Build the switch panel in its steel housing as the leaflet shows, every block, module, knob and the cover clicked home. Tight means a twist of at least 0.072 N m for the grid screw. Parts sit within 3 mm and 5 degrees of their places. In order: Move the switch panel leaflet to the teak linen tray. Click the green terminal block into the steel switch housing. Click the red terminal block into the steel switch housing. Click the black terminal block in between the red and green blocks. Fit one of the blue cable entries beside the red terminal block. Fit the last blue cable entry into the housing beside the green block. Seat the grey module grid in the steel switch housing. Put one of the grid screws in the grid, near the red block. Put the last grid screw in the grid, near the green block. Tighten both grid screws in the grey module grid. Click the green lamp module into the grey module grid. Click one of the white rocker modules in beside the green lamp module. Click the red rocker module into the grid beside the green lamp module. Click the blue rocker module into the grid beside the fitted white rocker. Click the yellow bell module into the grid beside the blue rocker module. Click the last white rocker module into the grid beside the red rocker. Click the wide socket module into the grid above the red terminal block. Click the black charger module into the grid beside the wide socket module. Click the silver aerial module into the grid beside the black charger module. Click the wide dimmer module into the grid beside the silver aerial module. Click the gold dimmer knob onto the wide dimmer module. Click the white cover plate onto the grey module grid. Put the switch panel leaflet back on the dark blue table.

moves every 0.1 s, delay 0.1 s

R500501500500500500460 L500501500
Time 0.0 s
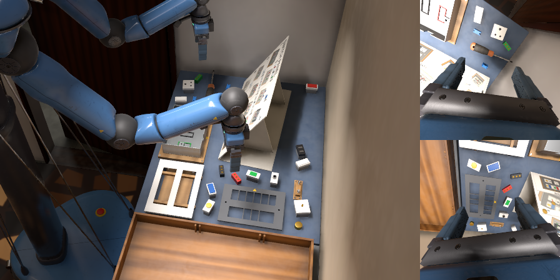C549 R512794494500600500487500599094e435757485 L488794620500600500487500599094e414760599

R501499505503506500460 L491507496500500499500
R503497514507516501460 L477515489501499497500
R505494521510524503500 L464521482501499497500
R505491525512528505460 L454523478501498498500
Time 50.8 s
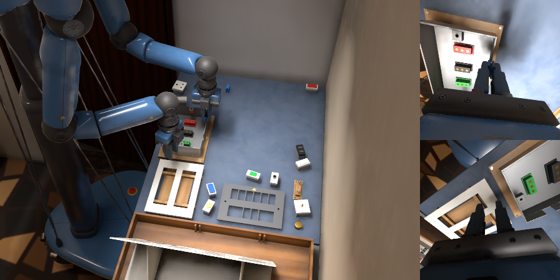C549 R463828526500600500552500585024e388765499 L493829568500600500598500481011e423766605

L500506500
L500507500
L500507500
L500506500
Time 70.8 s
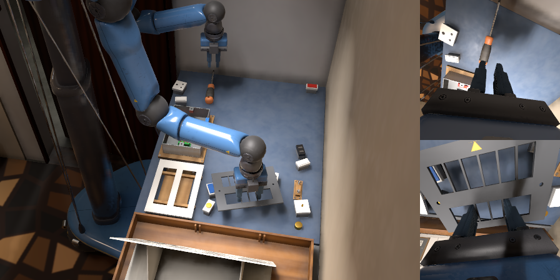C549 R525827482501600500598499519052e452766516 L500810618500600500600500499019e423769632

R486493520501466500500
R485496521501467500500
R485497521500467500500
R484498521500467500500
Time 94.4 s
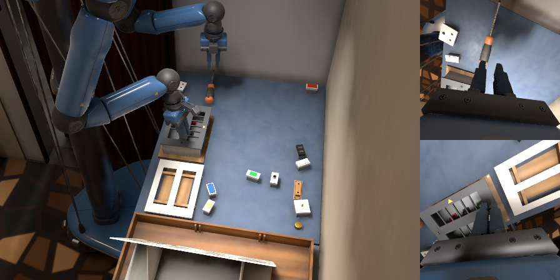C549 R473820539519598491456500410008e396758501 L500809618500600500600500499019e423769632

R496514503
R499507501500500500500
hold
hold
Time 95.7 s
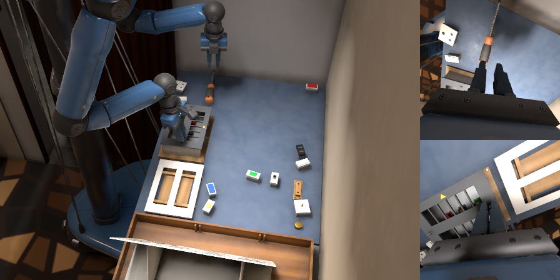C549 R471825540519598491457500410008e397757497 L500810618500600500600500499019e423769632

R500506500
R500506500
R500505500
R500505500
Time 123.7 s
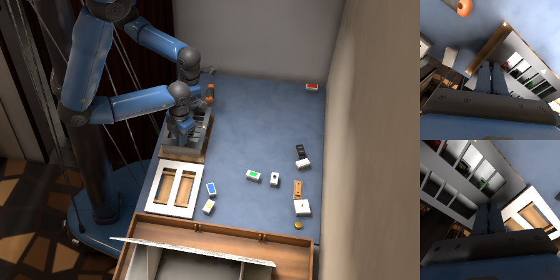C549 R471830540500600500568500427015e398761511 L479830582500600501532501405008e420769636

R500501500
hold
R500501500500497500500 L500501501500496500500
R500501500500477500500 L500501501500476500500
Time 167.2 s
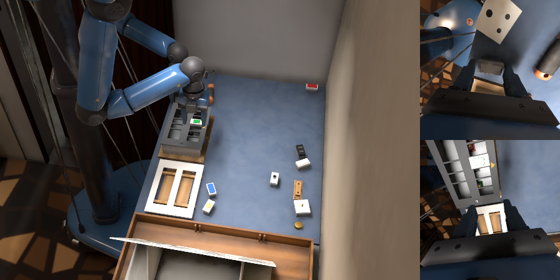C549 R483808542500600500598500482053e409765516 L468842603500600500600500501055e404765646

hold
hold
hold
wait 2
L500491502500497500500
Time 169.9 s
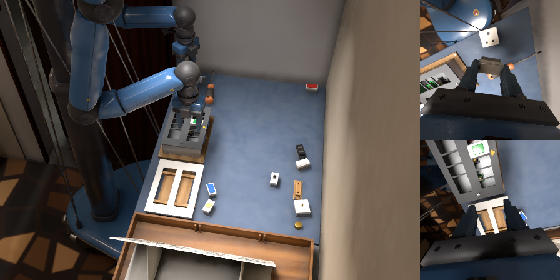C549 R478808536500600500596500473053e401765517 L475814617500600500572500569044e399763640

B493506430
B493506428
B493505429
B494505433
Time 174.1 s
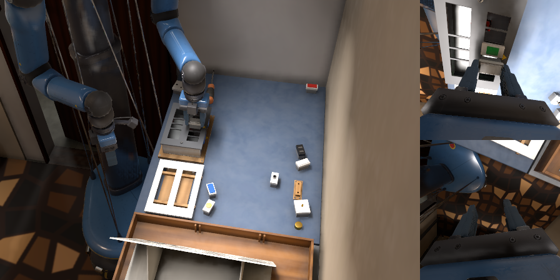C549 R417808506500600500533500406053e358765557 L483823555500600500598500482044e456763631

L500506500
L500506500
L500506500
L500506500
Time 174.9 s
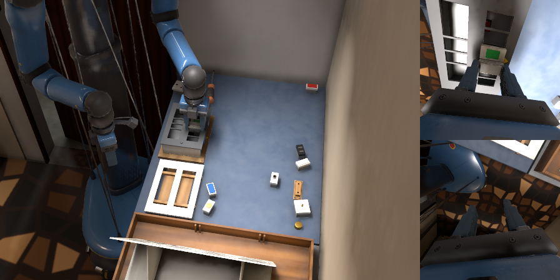C549 R417808506500600500533500406053e358765557 L483828555500600500598500482044e456763630

L500506500
L500506500
L500507500
L500507500
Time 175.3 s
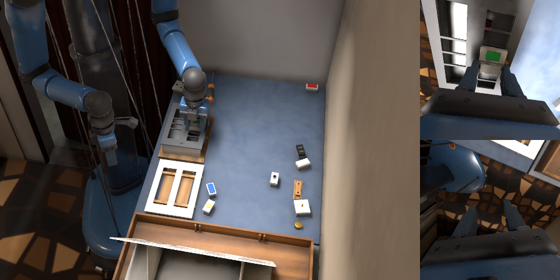C549 R417808506500600500533500406053e358765557 L483830555500600500598500482044e456763630

L500509500
L500512500
L501513501
L501501500
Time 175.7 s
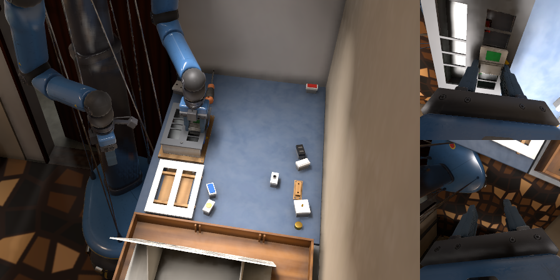C549 R417808506500600500533500406053e358765557 L483830555500600500598500482044e457763630

hold
hold
hold
hold
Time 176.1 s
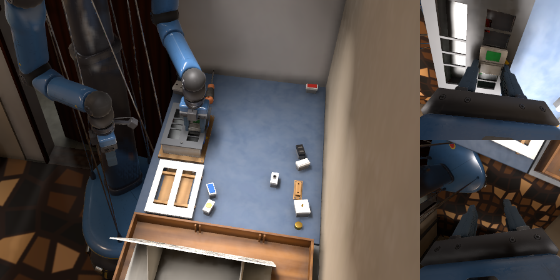C549 R417808506500600500533500406053e358765557 L483830555500600500598500482044e456763630

hold
L500503500500500500510
L500503500500500500509
hold
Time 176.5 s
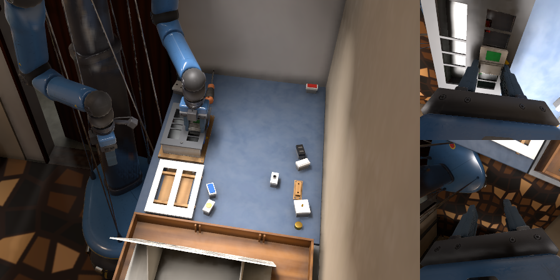C549 R417808506500600500533500406053e358765557 L483830555500600500598500482044e457763630

hold
hold
L501503500
hold
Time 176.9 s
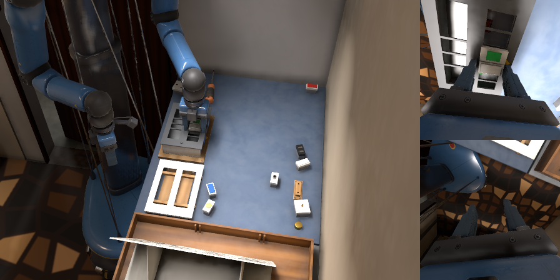C549 R417808506500600500533500406053e358765557 L483830555500600500598500482053e456763630

hold
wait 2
L503494501500499500500
L507486503500496501504
L515486507501488501500
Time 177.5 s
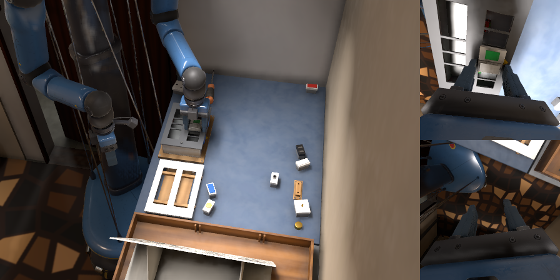C549 R417808506500600500533500406053e358765557 L484828555500600500599500483053e456763630

L524489512503481501500
L531492514504477501500
L535495515504474501500
L536498516504472501500
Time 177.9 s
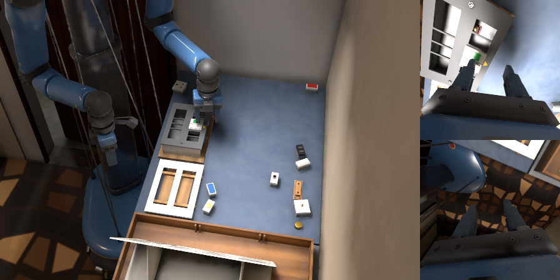C549 R417808506500600500533500406053e358765557 L495823560497600503599502513057e451764625

L537499517504472500500
L537499518504473499500
L537500518504473499500
L537501519504472498500
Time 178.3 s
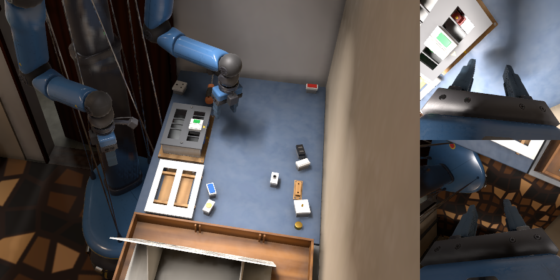C549 R417808506500600500533500406053e358765557 L509822567495600506588502548057e450766614

L537501519504472498500
L536501519503472497500
L536501520503472497500
L536502521503473497500
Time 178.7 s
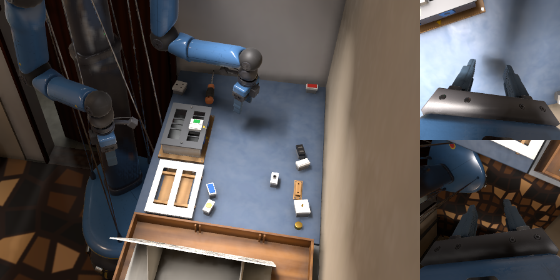C549 R417808506500600500533500406053e358765557 L527822576494599508555496583057e457768605

L536502521502473497500
L535502521501473497500
L535502521501473496500
L534502522501472496500
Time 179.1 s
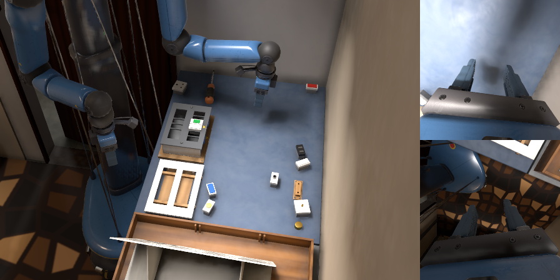C549 R417808506500600500533500406053e358765557 L541822584494600508522493597057e467769600

L534502522501472497500
L534503522501473497500
L534503522500473497500
L534503522500473497500
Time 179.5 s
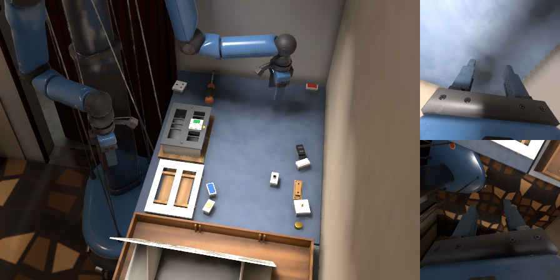C549 R417808506500600500533500406053e358765557 L558823595496600507474493596057e480768599

L534503523500473497500
L534504523500473497500
L534504522500473497500
L534504522499473497500
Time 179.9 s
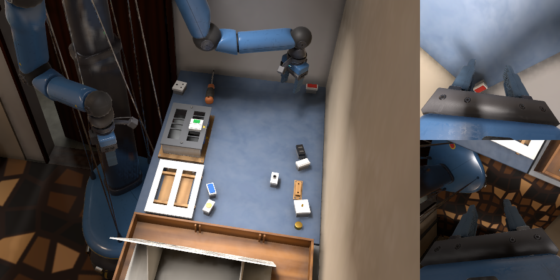C549 R417808506500600500533500406053e358765557 L572824604497600505441494580057e494765601

L534504523499473498500
L533505523499473498500
L533506522499474498500
L529508520499476498500
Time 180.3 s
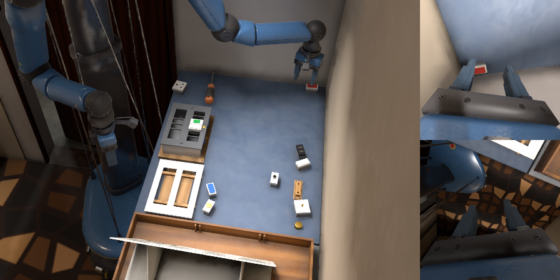C549 R417808506500600500533500406053e358765557 L589826615498600502410498544057e509759605

L524509517499480498500
L516511511499488499500
L508512506500494499500
L503509502
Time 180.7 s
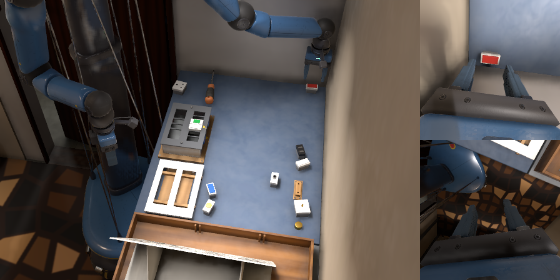C549 R417808506500600500533500406053e358765557 L598830621499600500402500521057e522750609

hold
L500501499500500500500
hold
hold
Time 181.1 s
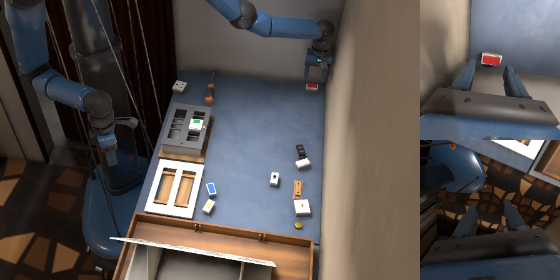C549 R417808506500600500533500406053e358765557 L598832621500600500402500519057e523749609

hold
L499511497500499500500
L498521495500497500500
L499522496
L500517499
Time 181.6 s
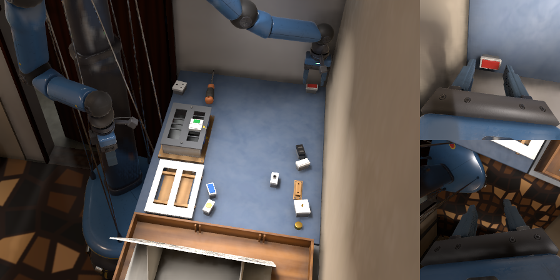C549 R417808506500600500533500406053e358765557 L598835620500600500402500518057e525748609

L500512500
L501508501
hold
L501502500
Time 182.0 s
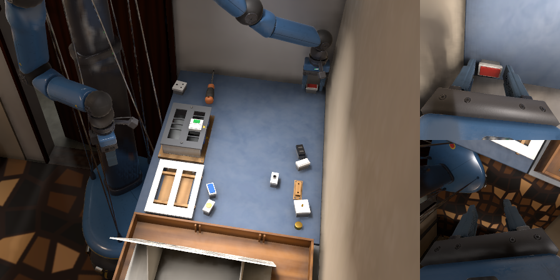C549 R417808506500600500533500406053e358765557 L597841620500600500401500516057e528744610

hold
L501502500500500500478
hold
hold
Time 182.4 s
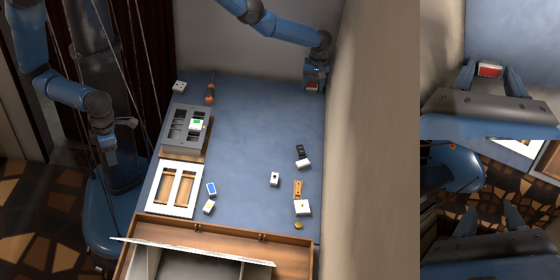C549 R417808506500600500533500406053e358765557 L597841620500600500401500516057e529744610

hold
hold
hold
hold
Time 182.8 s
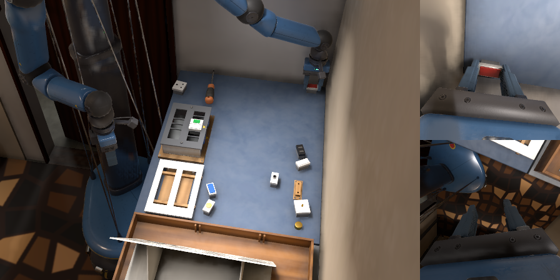C549 R417808506500600500533500406053e358765557 L597841620500600500401500516044e529744610

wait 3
L501502500
hold
hold
L499495499500502500500
L494487496501506500500
L484485490502514500500
L474486484503521501500
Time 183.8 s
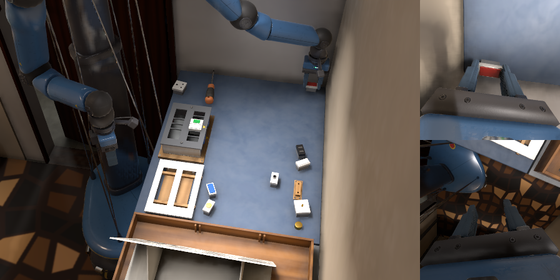C549 R417808506500600500533500406053e358765557 L596837618500600501403500523044e524749608

L468488481503525502500
L467491480503527503500
L467493480503528503500
L467493481503528503500
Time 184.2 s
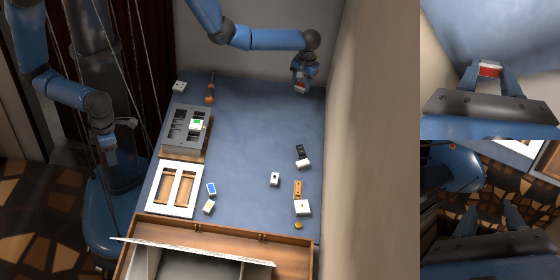C549 R417808506500600500533500406053e358765557 L582832610499600506419496558044e506760603

L467493481502528504500
L467493480502528504500
L467493480502528504500
L466494481502528505500
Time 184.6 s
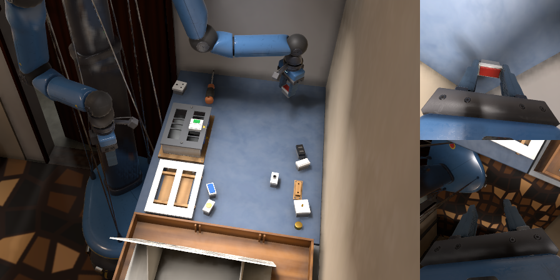C549 R417808506500600500533500406053e358765557 L567828602498599510450490586044e490766600

L466494481502527505500
L467494481502527505500
L467495481502527505500
L467495481501527505500
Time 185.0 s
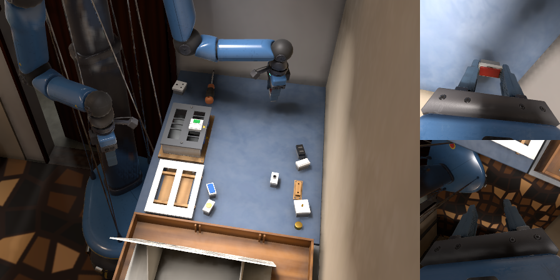C549 R417808506500600500533500406053e358765557 L552825593497599515491485598044e477768599

L467495482501527505500
L467495482501527506500
L467495482500528506500
L467495483499527506500
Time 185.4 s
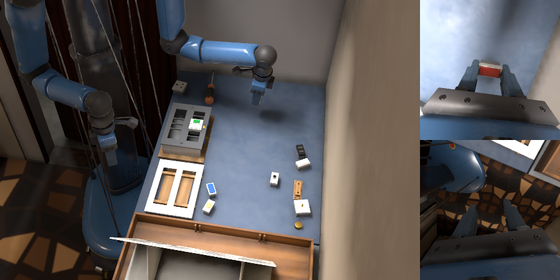C549 R417808506500600500533500406053e358765557 L538822585496598519534484593044e466769601

L466496484499527506500
L466497484499527506500
L465497485497527506500
L465497486496528505500
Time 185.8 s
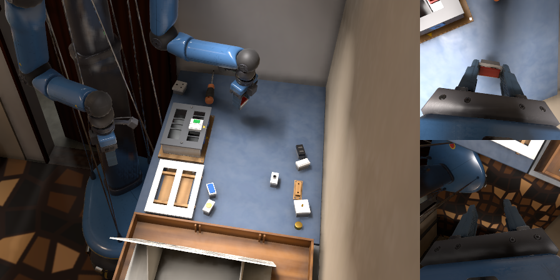C549 R417808506500600500533500406053e358765557 L522819578496598519570489570044e457768606

L465497488495528504500
L464497489495527504500
L464498490494527504500
L465499491493528503500
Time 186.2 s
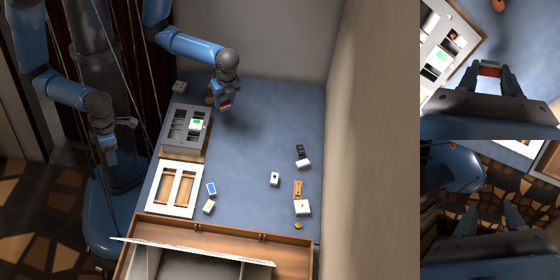C549 R417808506500600500533500406053e358765557 L506817573497599514594498535044e448766616

L465500492492528501500
L465501493492526501500
L470504494493522500500
L477507495494517500500
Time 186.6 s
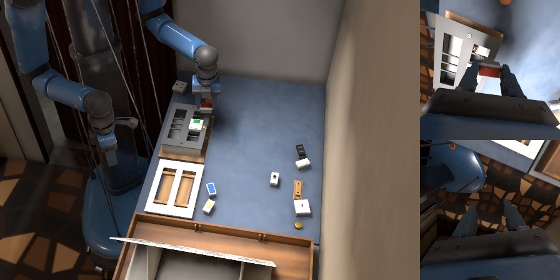C549 R417808506500600500533500406053e358765557 L491817570499600504600501494044e443761630

L487511497496510500500
L495514499499504500500
L499511499500501500500
hold
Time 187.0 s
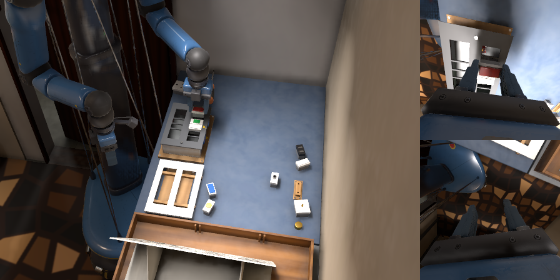C549 R417808506500600500533500406053e358765557 L486822569500600500598500481044e444758637

L500501500
hold
hold
hold
hold
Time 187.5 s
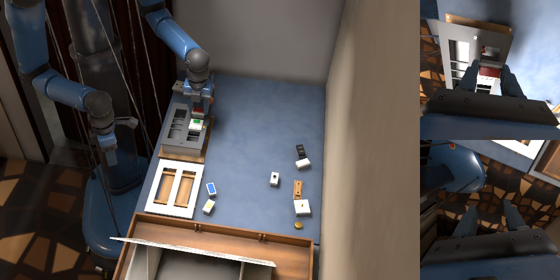C549 R417808506500600500533500406053e358765557 L486822569500600500598500481044e444758637

hold
L499501500
L499500500
hold
L500501500
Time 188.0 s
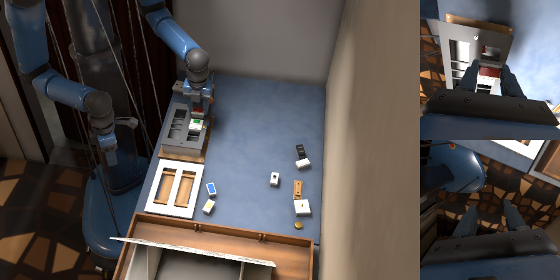C549 R417808506500600500533500406053e358765557 L486822569500600500598500481044e445758638

hold
hold
L500504500
L500506500
L500506500
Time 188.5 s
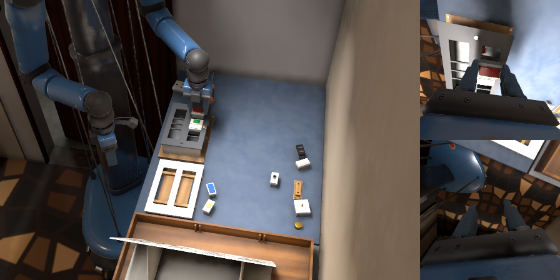C549 R417808506500600500533500406053e358765557 L486822569500600500598500481044e445758637

L500506500
L500507500
L500507500
L500506500
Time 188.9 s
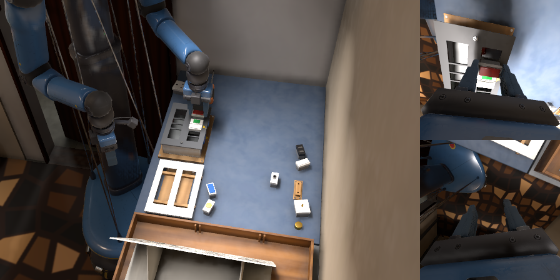C549 R417808506500600500533500406053e358765557 L486825569500600500598500481044e445758637

L500506500
L500507500
L500506500
L500506500
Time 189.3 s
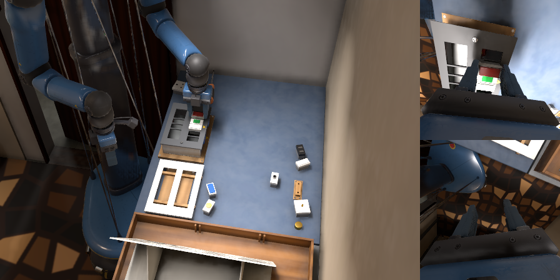C549 R417808506500600500533500406053e358765557 L486827569500600500598500481044e445758637

L500506500
L501506500
L501506500
L501506500
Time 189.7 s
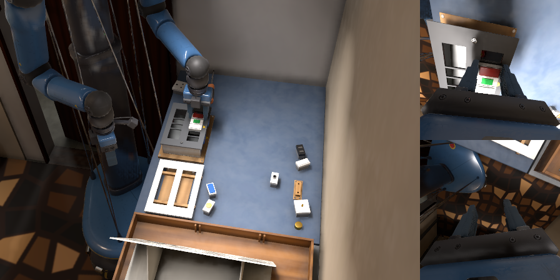C549 R417808506500600500533500406053e358765557 L486829569500600500598500481044e445758637

L501507500
L501510500
L501512500
L501501500
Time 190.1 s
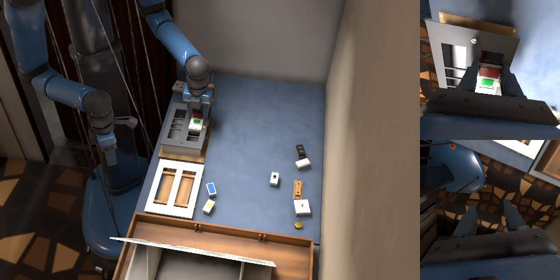C549 R417808506500600500533500406053e358765557 L485830569500600500598500481044e445758637

hold
hold
hold
hold
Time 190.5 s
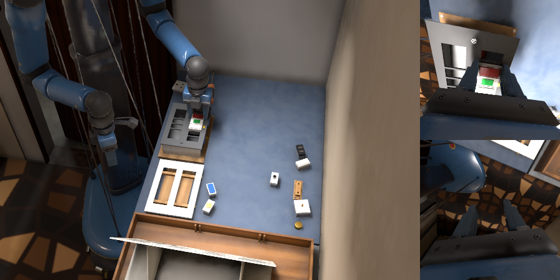C549 R417808506500600500533500406053e358765557 L485830569500600500598500481044e445758637

hold
L501502500500500500510
L501503500500500500509
hold
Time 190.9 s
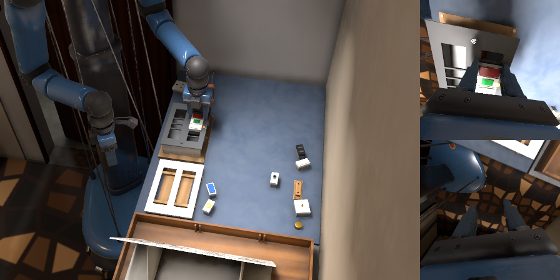C549 R417808506500600500533500406053e358765557 L485830569500600500598500481044e445758637

hold
hold
hold
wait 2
L500492498500501500500
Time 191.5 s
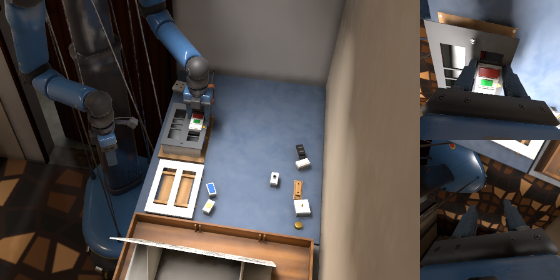C549 R417808506500600500533500406053e358765557 L486830569500600500598500481053e445758637

L501483493500503500500
L503484480500509500500
L504490467500515500500
L505495458501519500500
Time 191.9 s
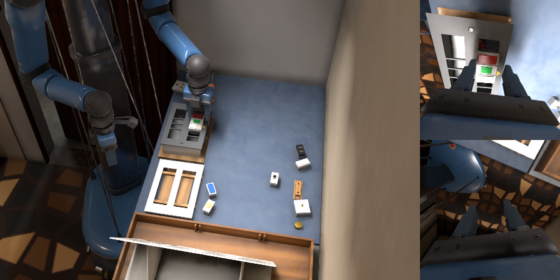C549 R417808506500600500533500406053e358765557 L486824563500600500596500472053e448760635

L506497453501521501500
L507499451500522501500
L506500451500522500500
L505501451500522500500
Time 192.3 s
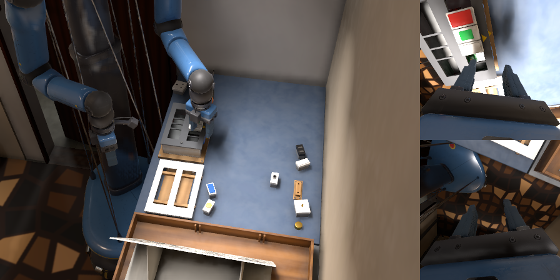C549 R417808506500600500533500406053e358765557 L489822542500600501582500442053e460767619

L506502451499522500500
L506503452499522500500
L506504451500522500500
L507506451500522500500
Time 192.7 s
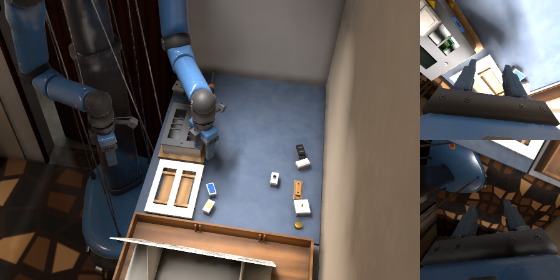C549 R417808506500600500533500406053e358765557 L491823523500600500561500421053e467769599

L506507452499522500500
L505509458499519500500
L504511465499515500500
L503514478499510500500
